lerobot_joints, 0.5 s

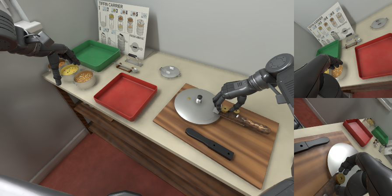R joints 106 57 -100 58 132 -89 -90, 539 -404 876, 0 -1 -100, 1 100 -1, 32, tips 15 23 124, 24 69 125, 7 70 124, -10 42 59, -22 41 54. L joints 117 52 -73 118 81 -97 64, 466 192 1051, 0 0 -100, -100 0 0, 96, tips 15 12 123, 21 -106 124, 4 -106 125, -13 -107 122, -28 -104 102. Torso joints 185. Base. Camera 118 -206 1368, 64 20 -75, 23 -97 -7
{"right_j1.pos": 106.3, "right_j2.pos": 57.3, "right_j3.pos": -99.7, "right_j4.pos": 58.0, "right_j5.pos": 131.7, "right_j6.pos": -88.5, "right_j7.pos": -89.8, "right_grip.pos": 33, "right_thumb_x.pos": 15.4, "right_thumb_y.pos": 22.6, "right_thumb_z.pos": 124.4, "right_index_x.pos": 23.9, "right_index_y.pos": 68.9, "right_index_z.pos": 125.1, "right_middle_x.pos": 6.6, "right_middle_y.pos": 69.7, "right_middle_z.pos": 124.5, "right_ring_x.pos": -10.0, "right_ring_y.pos": 42.0, "right_ring_z.pos": 59.4, "right_little_x.pos": -22.0, "right_little_y.pos": 40.9, "right_little_z.pos": 54.1, "left_j1.pos": 117.0, "left_j2.pos": 51.8, "left_j3.pos": -72.6, "left_j4.pos": 118.1, "left_j5.pos": 80.6, "left_j6.pos": -97.4, "left_j7.pos": 63.9, "left_grip.pos": 100, "left_thumb_x.pos": 15.1, "left_thumb_y.pos": 12.0, "left_thumb_z.pos": 123.1, "left_index_x.pos": 21.1, "left_index_y.pos": -105.7, "left_index_z.pos": 124.2, "left_middle_x.pos": 4.0, "left_middle_y.pos": -106.2, "left_middle_z.pos": 125.3, "left_ring_x.pos": -12.5, "left_ring_y.pos": -106.9, "left_ring_z.pos": 121.6, "left_little_x.pos": -28.1, "left_little_y.pos": -104.4, "left_little_z.pos": 102.2, "t1.pos": 185.0, "forward.pos": 0.0, "left.pos": 0.0, "turn_left.pos": 0.0}

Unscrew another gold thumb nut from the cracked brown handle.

{"right_j1.pos": 116.5, "right_j2.pos": 74.5, "right_j3.pos": -107.4, "right_j4.pos": 91.0, "right_j5.pos": 106.6, "right_j6.pos": -53.8, "right_j7.pos": -20.3, "right_grip.pos": 36, "right_thumb_x.pos": 15.5, "right_thumb_y.pos": 21.4, "right_thumb_z.pos": 124.4, "right_index_x.pos": 23.9, "right_index_y.pos": 70.8, "right_index_z.pos": 125.7, "right_middle_x.pos": 6.6, "right_middle_y.pos": 71.4, "right_middle_z.pos": 125.2, "right_ring_x.pos": -10.0, "right_ring_y.pos": 42.0, "right_ring_z.pos": 64.0, "right_little_x.pos": -21.1, "right_little_y.pos": 38.8, "right_little_z.pos": 58.0, "left_j1.pos": 117.5, "left_j2.pos": 51.6, "left_j3.pos": -72.4, "left_j4.pos": 117.7, "left_j5.pos": 80.9, "left_j6.pos": -97.7, "left_j7.pos": 63.7, "left_grip.pos": 100, "left_thumb_x.pos": 15.1, "left_thumb_y.pos": 12.0, "left_thumb_z.pos": 123.1, "left_index_x.pos": 21.1, "left_index_y.pos": -105.7, "left_index_z.pos": 124.2, "left_middle_x.pos": 4.0, "left_middle_y.pos": -106.2, "left_middle_z.pos": 125.3, "left_ring_x.pos": -12.5, "left_ring_y.pos": -106.9, "left_ring_z.pos": 121.6, "left_little_x.pos": -28.1, "left_little_y.pos": -104.4, "left_little_z.pos": 102.2, "t1.pos": 182.1, "forward.pos": 0.0, "left.pos": -0.1, "turn_left.pos": 0.0}
